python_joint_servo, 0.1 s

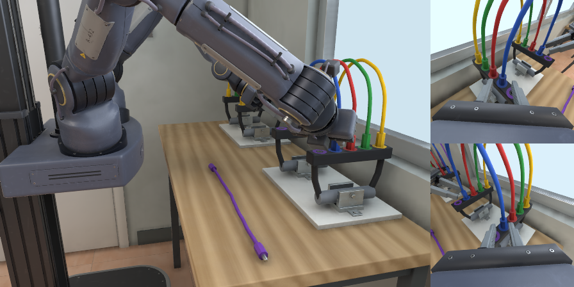R joints 55 39 24 83 38 51 -115, 558 -394 179, 61 60 -52, 71 -70 1, 27. L joints -30 54 -1 97 -9 -17 -14, 563 -159 176, 59 -60 -53, -72 -70 -1, 40. Torso joints 502. Base. Camera 185 -989 376, 20 93 -30, 98 -22 -1
right.servo_j([0.967, 0.676, 0.411, 1.452, 0.671, 0.883, -2.002])
right.gripper.move(0.027)
left.servo_j([-0.530, 0.944, -0.012, 1.694, -0.155, -0.290, -0.240])
left.gripper.move(0.040)
torso.move(0.502)
base.move(0.000, 0.000, 0.000)

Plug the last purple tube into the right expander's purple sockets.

right.servo_j([0.971, 0.586, 0.370, 1.509, 0.590, 0.901, -2.003])
right.gripper.move(0.040)
left.servo_j([-0.586, 0.910, -0.057, 1.656, -0.161, -0.079, -0.263])
